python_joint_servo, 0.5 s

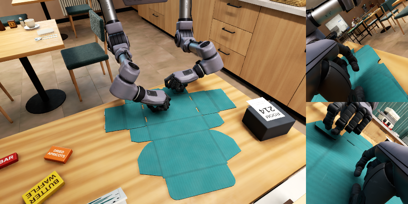R joints 34 -7 64 47 -92 -81, 564 -40 6, 1 28 -96, 1 96 28, 4, tips 15 33 108, 22 61 110, 5 43 75, -11 41 65, -27 37 60. L joints 15 -6 93 59 -98 -74, 464 35 20, 0 -44 -90, 0 90 -44, 16, tips 15 -24 109, 23 -68 109, 5 -43 74, -11 -40 66, -27 -37 60. Torso joints 438. Base. Camera 1144 -178 567, -74 13 -66, 20 98 -4
right.servo_j([0.596, -0.128, 1.125, 0.826, -1.606, -1.416])
right.gripper.move(0.004)
right.move_thumb(0.015, 0.033, 0.108)
right.move_index(0.022, 0.061, 0.110)
right.move_middle(0.005, 0.043, 0.075)
right.move_ring(-0.011, 0.041, 0.065)
right.move_little(-0.027, 0.037, 0.060)
left.servo_j([0.262, -0.099, 1.619, 1.022, -1.716, -1.296])
left.gripper.move(0.016)
left.move_thumb(0.015, -0.024, 0.109)
left.move_index(0.023, -0.068, 0.109)
left.move_middle(0.005, -0.043, 0.074)
left.move_ring(-0.011, -0.040, 0.066)
left.move_little(-0.027, -0.037, 0.060)
torso.move(0.438)
base.move(0.000, 0.000, 0.000)

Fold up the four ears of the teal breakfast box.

right.servo_j([0.592, -0.114, 1.088, 0.862, -1.592, -1.444])
right.gripper.move(0.013)
right.move_thumb(0.013, 0.024, 0.111)
right.move_index(0.022, 0.061, 0.109)
right.move_middle(0.005, 0.043, 0.074)
left.servo_j([0.307, -0.101, 1.846, 0.947, -1.839, -1.138])
left.gripper.move(0.015)
left.move_thumb(0.015, -0.026, 0.108)
left.move_index(0.023, -0.067, 0.109)
left.move_middle(0.005, -0.043, 0.075)
left.move_little(-0.027, -0.037, 0.059)
torso.move(0.437)
